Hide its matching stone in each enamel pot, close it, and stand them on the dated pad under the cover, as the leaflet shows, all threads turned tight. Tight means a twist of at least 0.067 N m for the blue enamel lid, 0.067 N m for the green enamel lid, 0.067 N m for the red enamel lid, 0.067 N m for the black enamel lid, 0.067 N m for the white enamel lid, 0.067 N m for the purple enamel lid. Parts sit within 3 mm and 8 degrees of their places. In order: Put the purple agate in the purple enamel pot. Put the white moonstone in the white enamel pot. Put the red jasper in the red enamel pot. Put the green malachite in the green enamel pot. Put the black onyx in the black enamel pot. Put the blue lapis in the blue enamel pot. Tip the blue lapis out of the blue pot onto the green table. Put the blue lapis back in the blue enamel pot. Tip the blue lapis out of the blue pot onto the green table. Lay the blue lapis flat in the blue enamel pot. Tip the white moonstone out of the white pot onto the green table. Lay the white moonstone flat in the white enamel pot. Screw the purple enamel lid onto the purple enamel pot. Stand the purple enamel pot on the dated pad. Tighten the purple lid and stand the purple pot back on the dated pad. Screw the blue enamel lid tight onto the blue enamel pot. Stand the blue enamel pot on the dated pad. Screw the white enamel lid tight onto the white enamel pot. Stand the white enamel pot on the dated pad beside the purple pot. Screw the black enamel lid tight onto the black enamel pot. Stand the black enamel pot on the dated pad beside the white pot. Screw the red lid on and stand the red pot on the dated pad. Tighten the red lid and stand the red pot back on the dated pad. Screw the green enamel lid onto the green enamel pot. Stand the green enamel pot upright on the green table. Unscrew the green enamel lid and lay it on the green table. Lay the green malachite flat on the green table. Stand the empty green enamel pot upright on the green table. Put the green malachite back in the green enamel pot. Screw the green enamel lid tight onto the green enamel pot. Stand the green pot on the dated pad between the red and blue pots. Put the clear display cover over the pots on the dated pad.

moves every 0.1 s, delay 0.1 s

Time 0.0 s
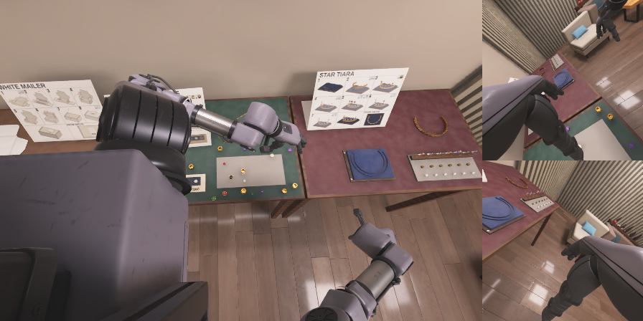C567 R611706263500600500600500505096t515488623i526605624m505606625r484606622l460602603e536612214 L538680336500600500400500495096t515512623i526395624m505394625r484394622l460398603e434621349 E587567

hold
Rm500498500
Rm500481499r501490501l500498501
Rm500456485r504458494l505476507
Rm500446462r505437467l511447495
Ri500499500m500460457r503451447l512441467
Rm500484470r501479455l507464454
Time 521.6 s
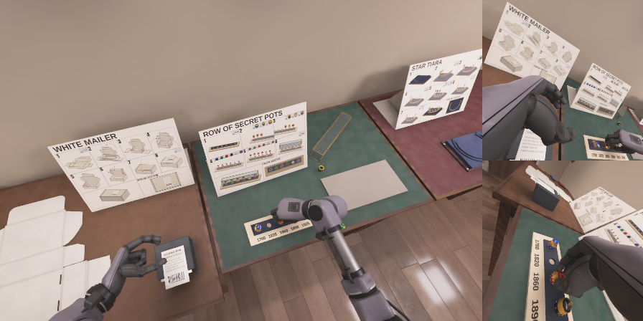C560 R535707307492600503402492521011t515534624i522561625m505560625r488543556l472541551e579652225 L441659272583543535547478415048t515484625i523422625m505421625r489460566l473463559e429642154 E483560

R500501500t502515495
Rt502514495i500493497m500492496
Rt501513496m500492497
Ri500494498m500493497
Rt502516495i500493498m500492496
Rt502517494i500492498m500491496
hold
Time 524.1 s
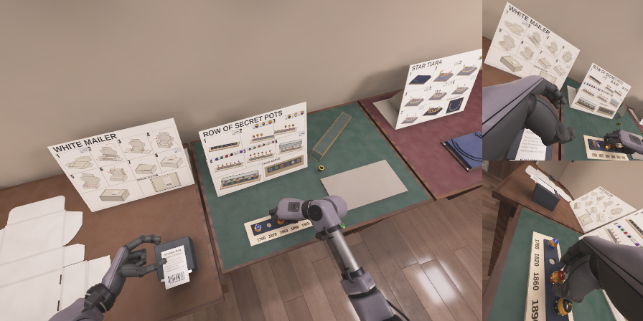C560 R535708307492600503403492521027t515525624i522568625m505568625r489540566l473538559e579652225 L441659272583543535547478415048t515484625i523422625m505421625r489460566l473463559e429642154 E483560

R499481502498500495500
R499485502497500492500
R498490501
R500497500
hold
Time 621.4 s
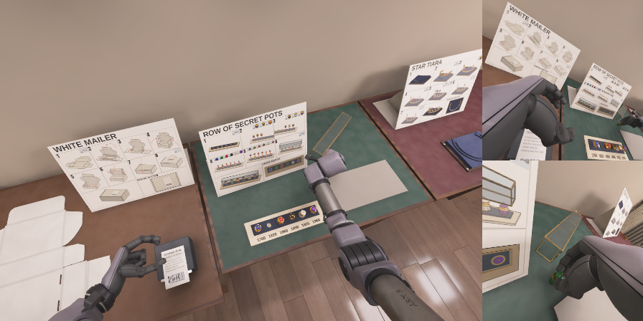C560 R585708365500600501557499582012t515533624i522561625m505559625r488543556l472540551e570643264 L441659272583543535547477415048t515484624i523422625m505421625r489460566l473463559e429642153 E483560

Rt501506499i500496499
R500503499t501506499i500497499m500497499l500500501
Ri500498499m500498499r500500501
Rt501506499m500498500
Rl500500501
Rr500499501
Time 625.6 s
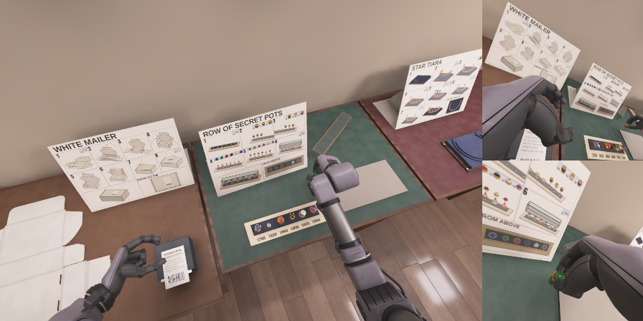C560 R570690346500600500514500599012t515533624i522561625m505559626r488543556l472540551e578650242 L441659272583543535547477415048t515484624i523422625m505421625r489460566l473463559e429642154 E483560

R493496491500492501500
R493496491500492501500
R493497491500493500500
R492498491500494500500
R492499491499495500500
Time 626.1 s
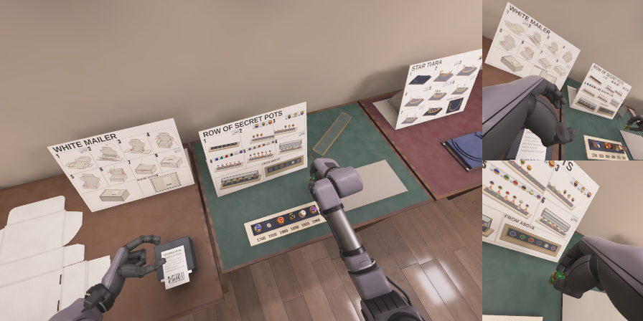C560 R566688341500600501500499600012t515533624i522561625m505559626r488543556l472540551e580650238 L441659272583543535547477415048t515484624i523422625m505421625r489460566l473463559e429642153 E483560

R495499495499496501500
R499500498
hold
Rt500511497i500495499
hold
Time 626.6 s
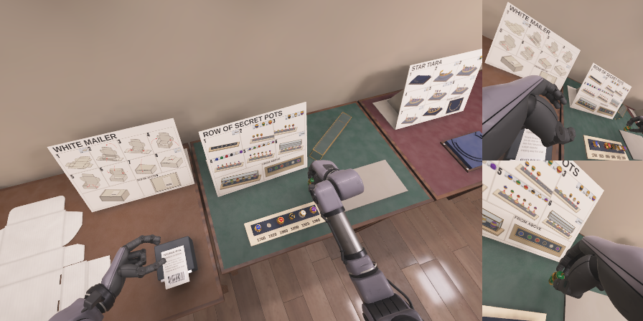C560 R564688339499600500496500600012t515533624i522561625m505559626r488543556l472540551e581650236 L441659272583543535547477415048t515484624i523422625m505421625r489460566l473463559e429642153 E483560

hold
Rt500510497m500495498
R498501501500499500500t500509497i500496498m500496498 L499501502500500499500t500499500i500501500m500501500
R486505502496493504500t501508497 L494508511497498496500t500497500
R472510503492486508500t501508498i500496499 L488515522494496492500t500492500i500503500m500503500r500500498l500500499
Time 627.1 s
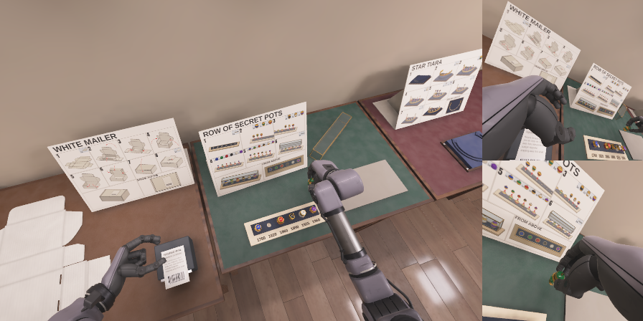C560 R564688340499600499495501600012t514533624i522561625m505559626r488543556l472540551e581650236 L441660273584542535547477415047t515484624i523422625m505422625r489460566l473463559e429642154 E483560

R462509504491480512500t501511497i500495499m500495498 L484519532491494488500t500500501i500500501m500499500r500501500l500500501
R456505504491477515500t502516495i499492498m500492497 L482519537490493486500i500501500m500500501r500500501l500500501
R452498504493475517500t502517494 L483518541489493484500r500500501
R449491505496475518500t501512496i500494498m500494497 L484517546488494482500t500502500m500501500
R446485506499475520500t501511497 L486514552486495480500
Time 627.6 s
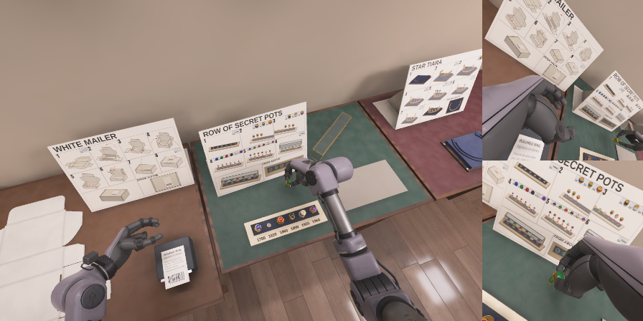C560 R539690341478595480453508588011t514534624i522561625m505559626r488543556l472540551e574648250 L432669293589525539546448427044t515483625i523424625m505423626r489460566l473463560e428649178 E483560

R444479508501475522500 L488509556485495478500
R446472510503477522500 L494501558485497476500i500499500
R448467511505478523500t502513496 L499495558485499476500
R449462512508480524500 L506487558485501476500
R452458513510482524500 L512479556485502477500
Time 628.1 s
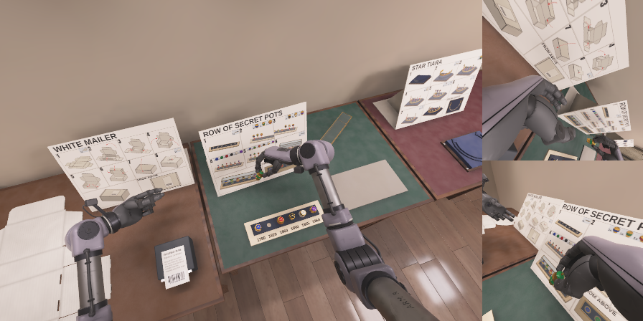C560 R513678344456585472425483564012t514533624i522561625m505559625r488543556l472540551e568644262 L429669320592498539522420445045t515483625i523423625m505423625r489460566l473463560e427648207 E483560

R455456513510484524500 L519472550485504479500
R458454514511485524500 L524468544486506481500
R462453514512488524500 L528466538488507483500
R466452514512490523500 L530464533489507486500
R471454513511492522500 L531464526490507489500
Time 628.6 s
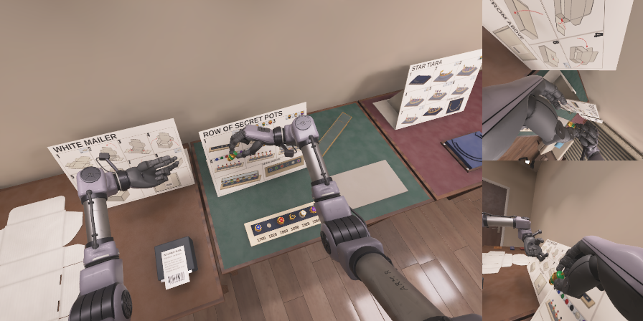C560 R491654351432567472428442537012t515533624i522561625m505559625r488543556l472540551e559635277 L441653343590473533486407465045t515483625i523423625m505423625r489460566l473463560e428633240 E483560

R473453514511493521500 L532464523490508490500
R477456513510495519500 L531467518491507491500
R480459511510497518500 L529468515493507493500
R485463509509498517500 L526472511494506494500
R488467509508498515500 L523474510495505495500
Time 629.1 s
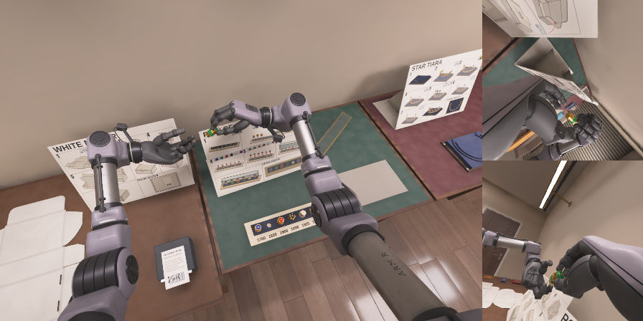C560 R478631357414545476450415517011t515533624i522561625m505559625r488543556l472540551e551622290 L456635353589463527467407483045t515483625i523423625m505423625r489460566l473463560e433620256 E483560

R492479507505499509500 L514485506496503497500
R497493502 L506494502
hold
hold
hold
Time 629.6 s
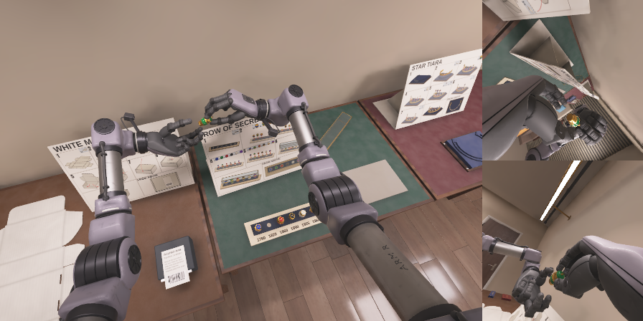C560 R475623359410537477460409511011t515533624i522561625m505559625r488543556l472540551e549616295 L461629355589461526463408488045t515483625i523423625m505423625r489460566l473463560e435615260 E483560

hold
hold
R499500500499499501500 L504498502t500498499i500501500m500501500
R499500500 L509495503t500494499i500505500m500505500
L513493504501501500500t500491500i499508500m500508500
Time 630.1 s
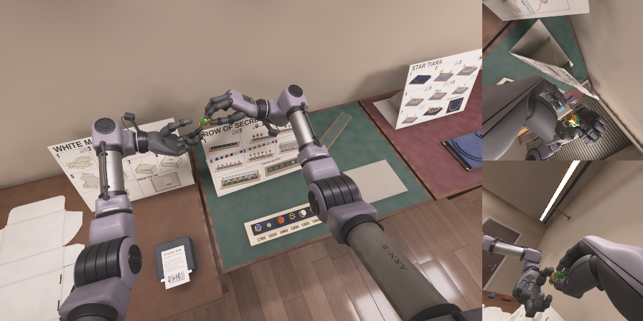C560 R475623359410536476460409512011t515533624i522561625m505559625r488543556l472540551e549615295 L462629355589461526463408488043t515482624i523424625m505424625r489460566l473463560e435615260 E483560

R500500499500499500500 L512494503t500490500i499510500m500510500
L510495503t500490500i499510500m500511500
L507497503t500498500i500501500m500502500
R500500500499500500500 L505499501500499501500t501488497i500506499m500506498r500500498l500500498
R500500500498501500500 L503500500501499501500t499500500i500502500m500502500r500500499l500500499
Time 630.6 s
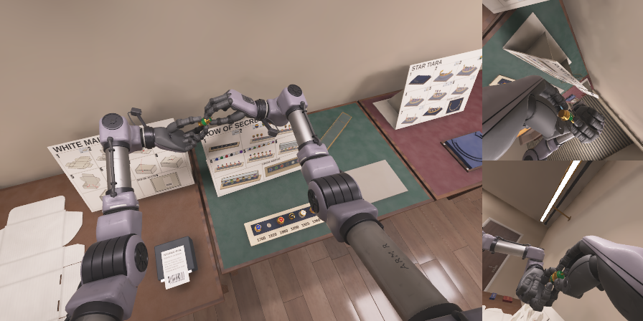C560 R475623359410536475460409511011t515533624i522561625m505559625r488543556l472540551e548614295 L467626357589461525463408488020t515471624i522435625m505436625r489460566l473463560e438614261 E483560

Lt500502500i500502500m500501500r500500501
R500500500499501500500 L501500500502500500500t501490497i500504498m500503498r500500499
R499500500499501500500 L501499501502499500500t502477492i499510497m500509496r500500497l500500498
R500500500498501499500 Lt503472489i499513496m500511495
L500500500501499500500i499514495m500511495r500500497l500500497
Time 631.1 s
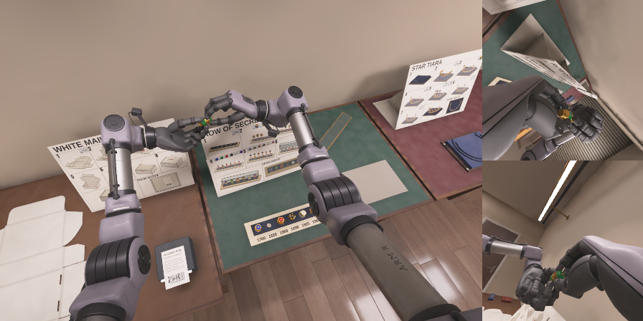C560 R475624359410536476460409514011t515533624i522561625m505559625r488543556l472540551e549616294 L468626357589461525464408485014t515467623i522437625m505439624r489460563l473463558e439616260 E483560

R499500500498501500500 L500500500502499501500t503474490i499515495m500513495r500500497
R499500500494502499500 L500499500505498502500t503476491m500512495l500500498
R500500499490504497500i500493498 L500499499508497502500t503478492i499513496m500511496r500499497l500500498
R500501499485507496500 L501500499511495503500t502482493i499510496m500508496l500499498
R500501499482509495500t502513496 L501500500513493503500t501485495i499508497m500507497r500499497l500499498
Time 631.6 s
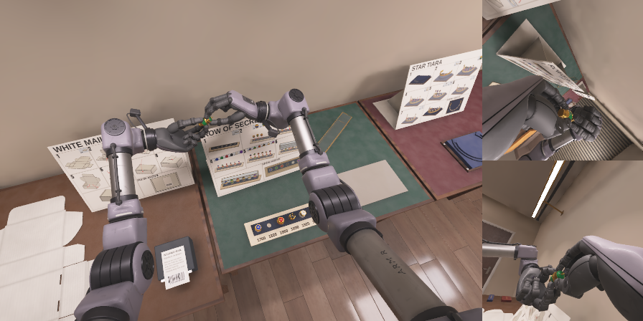C560 R475623359410536475458413526011t515534624i522561625m505559625r488543556l472540551e550620291 L468626357589462525467409476013t516466623i522437625m505439624r488459559l473463554e440619258 E483560

R499500499479511494500 L500500500516492504500t501488496i499507498m500506498l500499498
R499500499476512494500 L500499500518491505500t500489497i499508498m500506498r500499498
R499500499473513493500 L500499500520490505500l500499499
R500500499471514492500 L501500499522489505500t500489497r500498499l500499499
R499500499470516492500 L501500500524489506500t501489497i499507498m500505498l500499499
